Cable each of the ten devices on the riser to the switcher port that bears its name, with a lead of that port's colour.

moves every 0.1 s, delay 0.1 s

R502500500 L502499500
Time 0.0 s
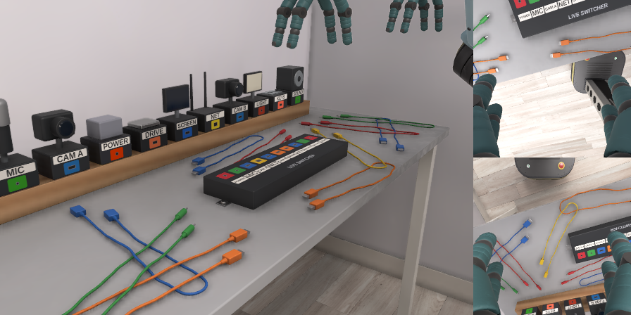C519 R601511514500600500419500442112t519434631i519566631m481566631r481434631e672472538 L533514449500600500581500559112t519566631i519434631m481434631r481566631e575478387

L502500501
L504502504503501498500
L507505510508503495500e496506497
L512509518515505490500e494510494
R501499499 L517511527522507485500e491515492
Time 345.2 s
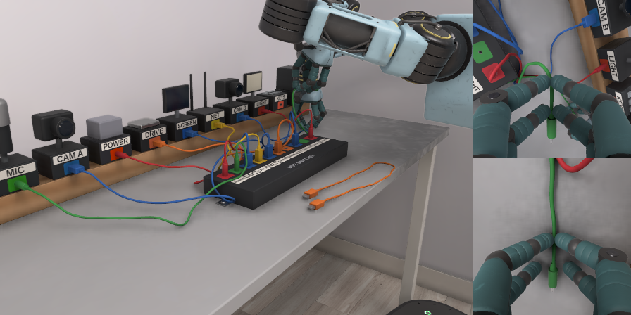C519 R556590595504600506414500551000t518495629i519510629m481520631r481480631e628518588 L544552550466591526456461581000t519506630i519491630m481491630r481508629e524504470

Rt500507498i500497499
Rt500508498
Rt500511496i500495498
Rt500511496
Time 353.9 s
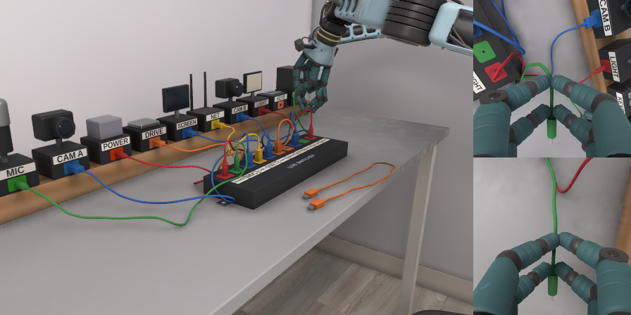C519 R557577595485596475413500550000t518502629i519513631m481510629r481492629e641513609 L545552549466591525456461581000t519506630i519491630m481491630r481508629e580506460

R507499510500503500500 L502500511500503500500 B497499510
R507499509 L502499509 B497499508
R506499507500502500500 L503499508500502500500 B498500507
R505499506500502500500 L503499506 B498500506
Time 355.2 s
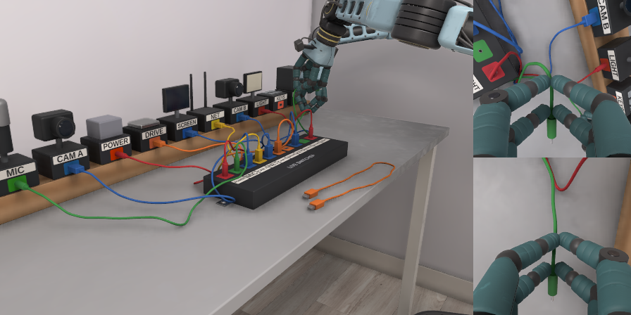C519 R557577595485596475414500550000t518502629i519513631m481510629r481492629e641514609 L545553550466591526456461581000t519506630i519491630m481491630r481508629e586507462

R502498501501497500500 L499497489501503504500
R504498504502493501500 L498495479502507509500
R504497505504488501500 L497494469503514519500
R504497505505483502500 L497493465504521530500
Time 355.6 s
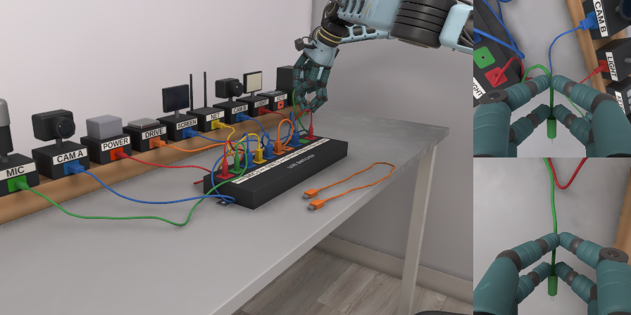C519 R557577597486596475411499545000t518502629i519513631m481510629r481492629e641514610 L544552545460587529465456583000t519506630i519491630m481491630r481508629e583506454

R504497505506477502500 L499495464504527540500
R505498506507473502500 L501496465502529546500
R505498506507470502500 L504499466500528550500
R505498506507469501500 L505502468498525553500
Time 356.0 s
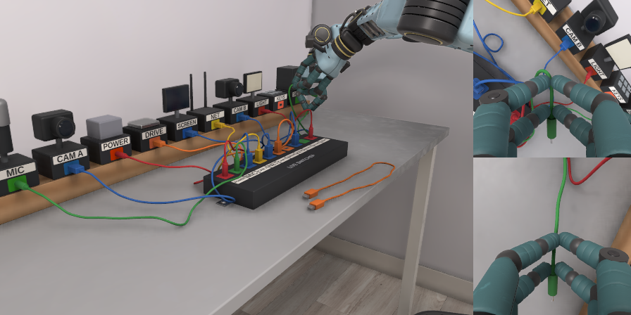C519 R559576599490597479402495520000t518502629i519513631m481510629r481492629e640514609 L541550535436561546512448585000t519506630i519491630m481491630r481508629e580503434

R504497506507468501500 L507509472495521555500
R504498505507468501500e491496495 L509516477494517556500
R504498506506471501500 L509524485494512556500
R504498505505475500500 L508530491495508553500
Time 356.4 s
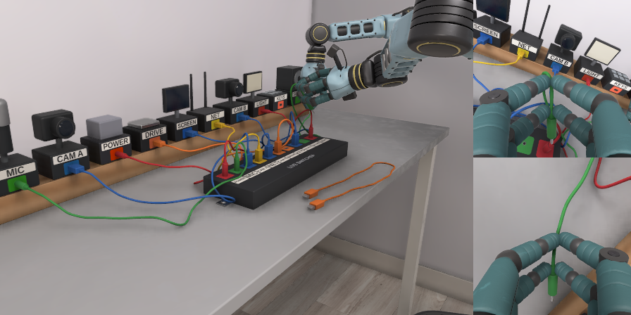C519 R560576601496599483401493486000t518502629i519513631m481510629r481492629e639514608 L542553527421521558553474581000t519506630i519491630m481491630r481508629e579509426

R504497505503480500500 L507530496496504542500
R504498505503485499500 L505528499498502530500
R503498504 L504519500
R503498502501495500500 L503510499500500508500
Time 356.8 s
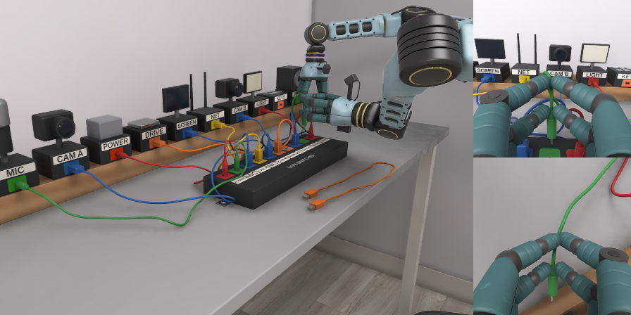C519 R561576603499599486405494468000t518502629i519513631m481510629r481492629e638513608 L544561526421494561561498579000t519506630i519491630m481491630r481508629e577518431

hold
hold
hold
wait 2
R500499498 L500499499
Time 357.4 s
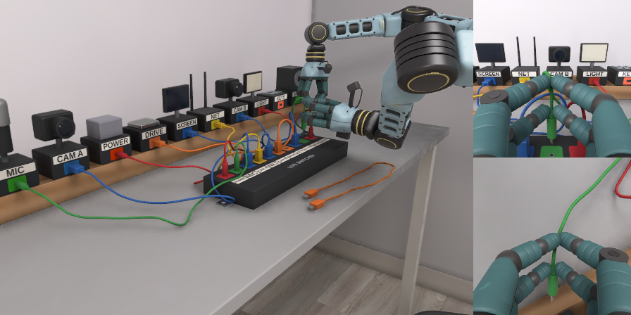C519 R561575603499599486406494465000t518502629i519513631m481510629r481492629e638513608 L544562526421491561561501579000t519506630i519491630m481491630r481508629e577521433

R500499497 L500499498
hold
R501499497
hold
hold
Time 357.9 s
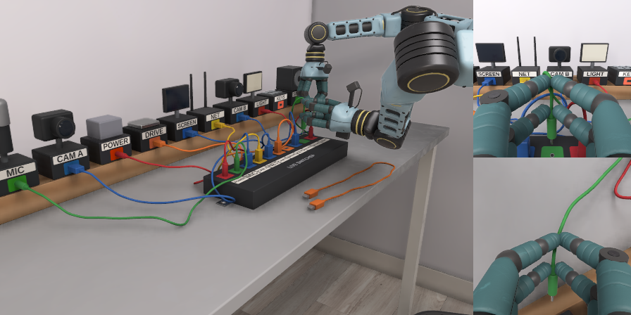C519 R561576603499599486406494465000t518502629i519513631m481510629r481492629e638513608 L544562526421491561561501579000t519506630i519491630m481491630r481508629e577521432

hold
L503504497500500501500
L504508497
L504511497
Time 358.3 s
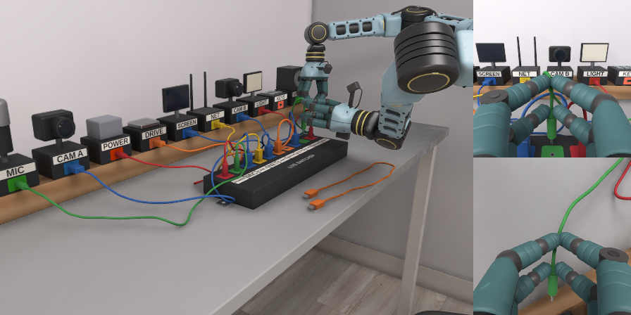C519 R561575602499599486406494465000t518502629i519513631m481510629r481492629e638513608 L544563526421491561561501579000t519506630i519491630m481491630r481508629e577521432

L502512499500500501500
L499512500
L497511502
L497509501
